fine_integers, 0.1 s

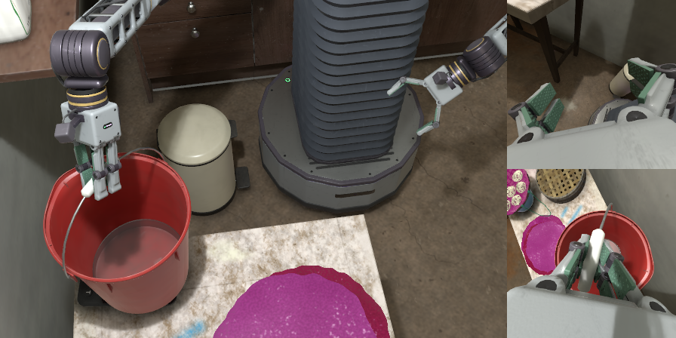R 754 -647 1148, 50 -6 -87, -61 -73 -30, 18. L 423 32 791, 18 -80 -57, -76 -48 43, 112. Camera 1363 -426 2075, -54 4 -84, 13 99 -3
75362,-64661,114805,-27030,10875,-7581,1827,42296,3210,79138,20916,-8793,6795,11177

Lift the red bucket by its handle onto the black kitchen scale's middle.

75498,-64773,114571,-27020,10876,-7607,3042,42302,3189,79163,20910,-8791,6792,11200
